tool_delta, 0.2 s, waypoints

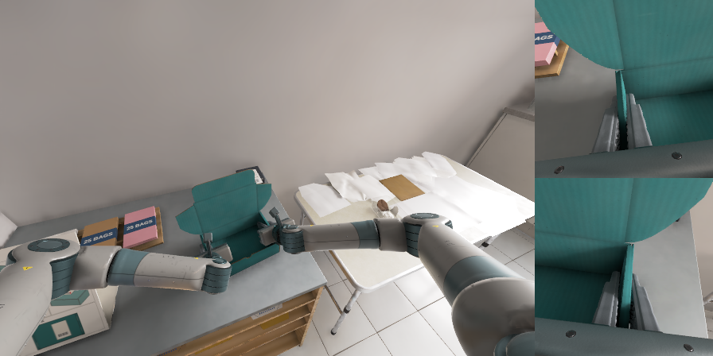R -20 695 563, -39 59 70, 88 1 48, 14. L -232 687 450, -39 59 71, 88 0 47, 8. Base. Camera 719, 0 62 78, 100 0 0

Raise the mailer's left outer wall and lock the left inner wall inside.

R496502502500502499499 L492501505499499500501 B500500500
